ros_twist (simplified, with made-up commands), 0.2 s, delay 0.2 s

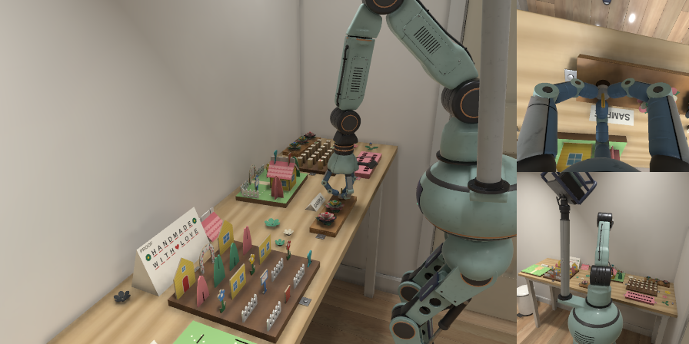R 298 112 32, 1 0 -100, 35 94 0, 16, tips 0 -16 133, 14 7 133, -15 7 133. Base. Camera -3 1241 616, 43 -81 -39, -89 -45 -5

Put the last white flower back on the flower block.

twist: {linear: {x: 0.002, y: 0.001, z: -0.023}, angular: {x: 0.00, y: 0.00, z: 0.00}}
gripper: {position: 0.001}
thumb: {thumb_x: 0.000, thumb_y: 0.002, thumb_z: -0.005}
index: {index_x: 0.000, index_y: 0.000, index_z: 0.000}
middle: {middle_x: 0.000, middle_y: 0.000, middle_z: 0.000}
cmd_vel: {linear: {x: 0.000, y: 0.000}, angular: {z: 0.00}}
